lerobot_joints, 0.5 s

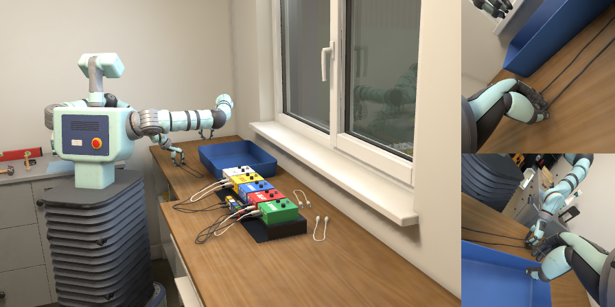R joints 70 68 -49 71 153 -105 -47, 549 -316 154, 0 0 -100, -13 99 0, 20, tips 13 23 104, 20 56 105, 5 56 105. L joints 111 9 -117 75 70 -30 84, 517 -155 13, 0 0 -100, -73 69 0, 7, tips 12 -28 105, 20 -46 106, 5 -48 106. Torso joints 186. Base. Camera -1770 -1218 804, 91 31 -29, 30 -95 -5
{"right_j1.pos": 69.8, "right_j2.pos": 68.5, "right_j3.pos": -48.9, "right_j4.pos": 71.5, "right_j5.pos": 153.1, "right_j6.pos": -105.4, "right_j7.pos": -47.1, "right_grip.pos": 25, "right_thumb_x.pos": 12.9, "right_thumb_y.pos": 22.9, "right_thumb_z.pos": 104.3, "right_index_x.pos": 20.0, "right_index_y.pos": 56.0, "right_index_z.pos": 105.4, "right_middle_x.pos": 5.4, "right_middle_y.pos": 55.8, "right_middle_z.pos": 105.2, "left_j1.pos": 111.2, "left_j2.pos": 8.6, "left_j3.pos": -117.0, "left_j4.pos": 74.6, "left_j5.pos": 69.6, "left_j6.pos": -30.3, "left_j7.pos": 84.2, "left_grip.pos": 8, "left_thumb_x.pos": 12.4, "left_thumb_y.pos": -28.2, "left_thumb_z.pos": 105.2, "left_index_x.pos": 20.2, "left_index_y.pos": -46.2, "left_index_z.pos": 105.9, "left_middle_x.pos": 5.1, "left_middle_y.pos": -48.4, "left_middle_z.pos": 105.6, "t1.pos": 185.7, "forward.pos": 0.0, "left.pos": 0.0, "turn_left.pos": 0.0}

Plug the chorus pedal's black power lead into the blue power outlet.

{"right_j1.pos": 69.6, "right_j2.pos": 67.8, "right_j3.pos": -49.0, "right_j4.pos": 72.5, "right_j5.pos": 152.8, "right_j6.pos": -105.6, "right_j7.pos": -47.5, "right_grip.pos": 26, "right_thumb_x.pos": 12.7, "right_thumb_y.pos": 22.7, "right_thumb_z.pos": 104.3, "right_index_x.pos": 20.0, "right_index_y.pos": 55.9, "right_index_z.pos": 105.5, "right_middle_x.pos": 4.7, "right_middle_y.pos": 56.5, "right_middle_z.pos": 105.0, "left_j1.pos": 114.7, "left_j2.pos": 14.0, "left_j3.pos": -114.7, "left_j4.pos": 85.0, "left_j5.pos": 66.3, "left_j6.pos": -34.7, "left_j7.pos": 90.8, "left_grip.pos": 0, "left_thumb_x.pos": 15.4, "left_thumb_y.pos": -50.2, "left_thumb_z.pos": 96.2, "left_index_x.pos": 17.8, "left_index_y.pos": -36.5, "left_index_z.pos": 101.5, "left_middle_x.pos": 5.0, "left_middle_y.pos": -38.4, "left_middle_z.pos": 100.6, "t1.pos": 185.7, "forward.pos": 0.2, "left.pos": 0.0, "turn_left.pos": 0.0}
